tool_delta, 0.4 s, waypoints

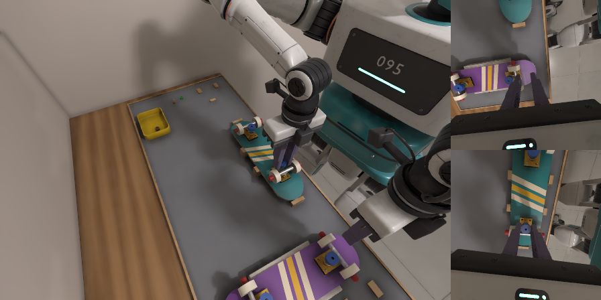R 142 499 342, 0 100 0, 91 0 41, 24. L 244 445 135, 0 100 0, 90 0 43, 23. Base. Camera 588, -2 79 61, 100 2 0

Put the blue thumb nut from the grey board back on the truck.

R500499501500500604476 L500500500 B500500500
